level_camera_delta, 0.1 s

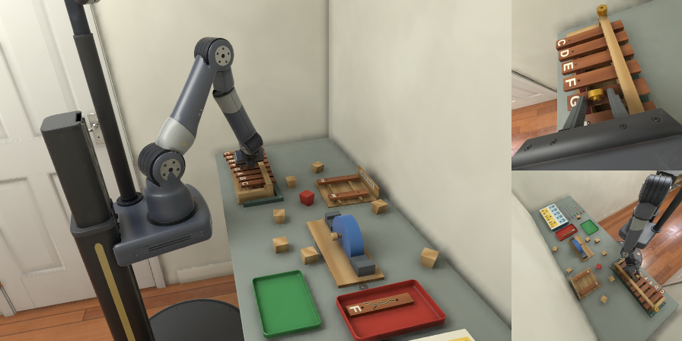R -92 662 1354, -13 73 67, 98 0 19, 40. Base. Camera 737, -4 45 89, 100 9 0

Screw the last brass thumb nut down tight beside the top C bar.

R499493502487500498500 B500500500
